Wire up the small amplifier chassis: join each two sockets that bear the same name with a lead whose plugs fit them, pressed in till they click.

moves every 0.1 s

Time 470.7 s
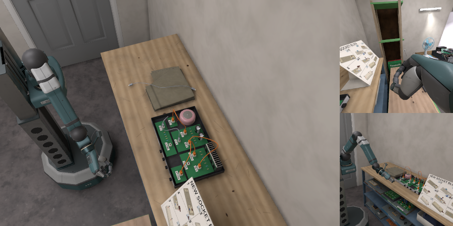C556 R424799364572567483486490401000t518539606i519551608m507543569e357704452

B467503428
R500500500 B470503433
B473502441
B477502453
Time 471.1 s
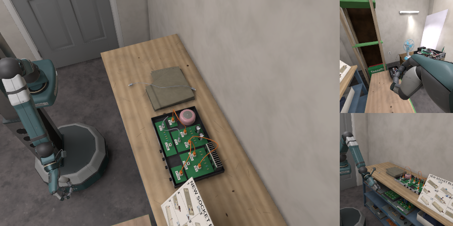C556 R385799340568567470468490406000t518539606i519551608m507543569e335704440

R501500501 B483501464
B489501477
B496501489
R501500501 B504501491
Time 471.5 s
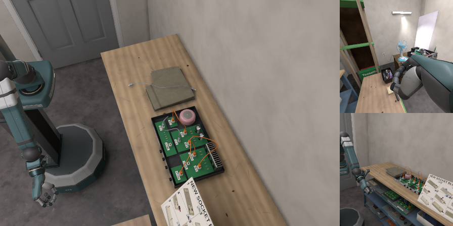C556 R372799335566567466462490408000t518539606i519551608m507543569e326704436

B515501479
R501500500 B527500462
R500500499t500502499 B538499445
B545498434
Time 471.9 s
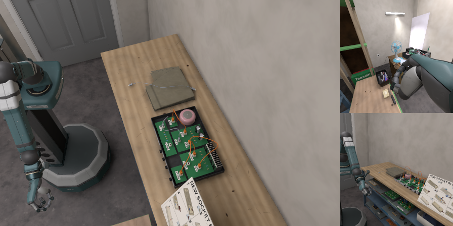C556 R366799327561567458452490413000t518539606i519551608m507543569e331704434

B549497428
B550497426
B549497429
R499500500 B545497435
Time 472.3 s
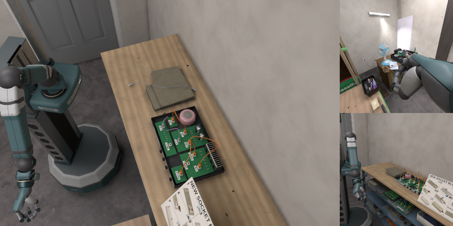C556 R353799316551567446435490425000t517540606i519551608m507543569e340704428

R499500500i500498499 B538498445
B529498459
R499500500 B518499474
R500500500
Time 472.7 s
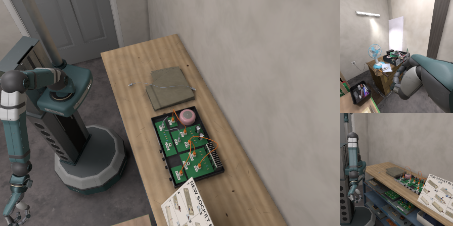C556 R345799311545567441427490432000t517540606i519551608m507543569e345704423

hold
R500499501
hold
hold
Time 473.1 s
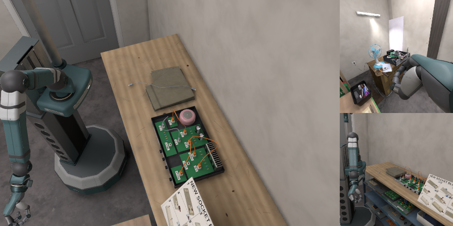C556 R345799312546567441427490432000t517540606i519551608m507543569e345704423

hold
hold
R502499505501500499500t500501499i500499499
R505498512503500498500t500496500i500505500m500500501
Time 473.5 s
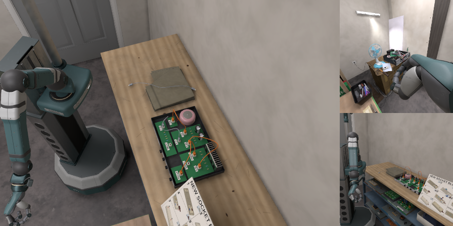C556 R346799313546567442427492432000t517539606i519551608m507543569e345704423

R508495523505501496500t499489501i498514500m500500502
R512494533508501495500t500487500i498518500
R516492543511501494500t500488501i498514500m500500502
R519490549512502493500m500500504
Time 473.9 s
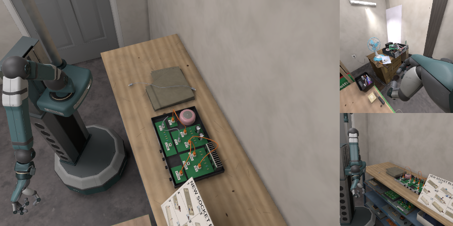C556 R351796329551570450426506434015t517526606i517569608m507543571e347696433

R520490551513502492500t500497500
R521491552514502493500
R521491552514501494500
R522490551513501494500i500499500
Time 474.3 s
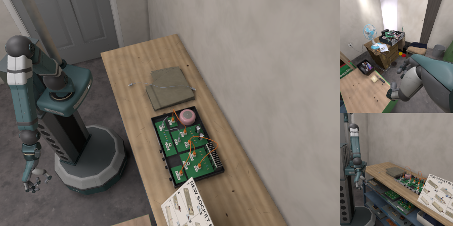C556 R359792349556572460425524438018t517524606i517570608m507543574e350687452

R525491550513501495500
R528493548514499495500
R533495546514497496500
R538496543513495497500
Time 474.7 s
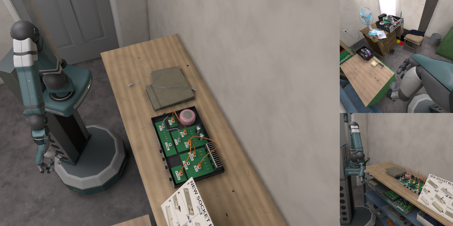C556 R370789370561575474427540444017t517524606i517569608m507543574e351683469

R542498540512493498500
R544499538511492499500
R546499537511491500500
R547499537511491500500
